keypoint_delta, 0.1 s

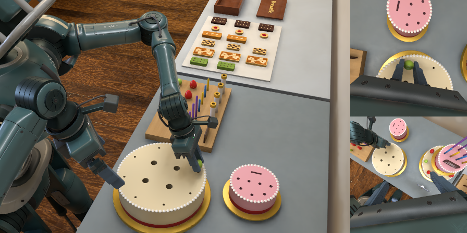R -133 572 523, 38 91 18, 43 0 -90, 110. L 68 844 760, 34 93 -11, -31 0 -95, 24. Base. Camera 1822, 0 66 75, 100 0 0

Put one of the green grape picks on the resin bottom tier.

R500500500 L500505500501500504499500496 B500500500
